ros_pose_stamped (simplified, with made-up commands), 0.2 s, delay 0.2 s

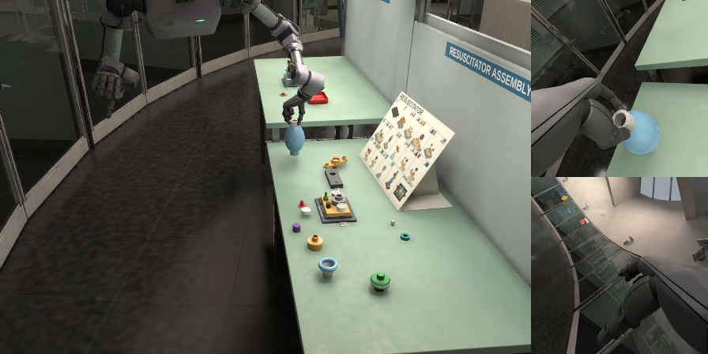R 450 -343 472, 69 -31 -65, 71 12 69, 96, tips 15 -12 123, 26 105 124, 5 106 125, -16 106 122, -40 102 103. L 129 433 188, 0 1 -100, 86 50 0, 27, tips 14 -26 124, 22 -68 126, 5 -67 125, -12 -43 56, -28 -39 51. Base. Camera 1895 -446 916, -82 34 -45, 39 92 -2
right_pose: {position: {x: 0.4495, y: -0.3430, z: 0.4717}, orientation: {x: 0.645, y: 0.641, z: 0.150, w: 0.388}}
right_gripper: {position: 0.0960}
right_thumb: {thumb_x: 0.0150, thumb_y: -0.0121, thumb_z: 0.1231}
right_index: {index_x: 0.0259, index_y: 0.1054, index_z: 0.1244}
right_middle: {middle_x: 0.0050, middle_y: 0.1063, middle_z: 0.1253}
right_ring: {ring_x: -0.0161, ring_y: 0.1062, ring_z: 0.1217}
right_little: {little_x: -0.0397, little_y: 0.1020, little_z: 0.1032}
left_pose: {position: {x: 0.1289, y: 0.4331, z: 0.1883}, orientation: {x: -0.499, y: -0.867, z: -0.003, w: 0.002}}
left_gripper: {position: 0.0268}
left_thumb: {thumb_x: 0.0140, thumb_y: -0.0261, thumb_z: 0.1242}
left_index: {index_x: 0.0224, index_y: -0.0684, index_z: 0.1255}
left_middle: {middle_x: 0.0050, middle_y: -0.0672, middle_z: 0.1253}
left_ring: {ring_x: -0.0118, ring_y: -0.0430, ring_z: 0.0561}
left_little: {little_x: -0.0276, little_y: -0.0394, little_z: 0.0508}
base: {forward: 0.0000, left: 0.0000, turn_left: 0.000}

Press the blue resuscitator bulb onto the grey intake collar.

right_pose: {position: {x: 0.4499, y: -0.3434, z: 0.4720}, orientation: {x: 0.645, y: 0.641, z: 0.150, w: 0.388}}
left_pose: {position: {x: 0.2029, y: 0.4239, z: 0.2096}, orientation: {x: -0.371, y: -0.929, z: -0.002, w: 0.000}}
left_gripper: {position: 0.0122}
left_thumb: {thumb_x: 0.0220, thumb_y: -0.0729, thumb_z: 0.0992}
left_index: {index_x: 0.0204, index_y: -0.0408, index_z: 0.1150}
left_middle: {middle_x: 0.0050, middle_y: -0.0441, middle_z: 0.1142}
left_ring: {ring_x: -0.0116, ring_y: -0.0423, ring_z: 0.0558}
left_little: {little_x: -0.0274, little_y: -0.0394, little_z: 0.0507}
base: {forward: 0.0002, left: 0.0000, turn_left: 0.000}
